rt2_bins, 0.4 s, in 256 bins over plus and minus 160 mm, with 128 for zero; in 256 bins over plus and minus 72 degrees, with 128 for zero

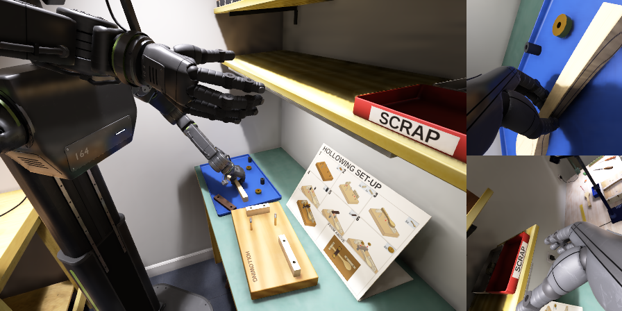R 515 -79 646, 74 65 -16, 59 -75 -30, 81, tips 13 -10 103, 18 89 104, 3 90 105, -11 90 102, -24 88 86. L 257 488 24, -31 28 -91, -78 -63 7, 15, tips 13 -24 104, 20 -51 105, 6 -51 105, -9 -33 53, -18 -33 48. Base. Camera 619 -371 703, -34 80 -49, 93 35 -8

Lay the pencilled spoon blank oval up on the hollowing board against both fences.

0 128 128 128 128 128 128 0 128 128 128 128 128 128 128 128 128 128 128 128 128 128 128 127 124 160 128 128 125 254 128 129 128 128 129 128 128 128 128 128 128 127 128 128 126 128 128 128
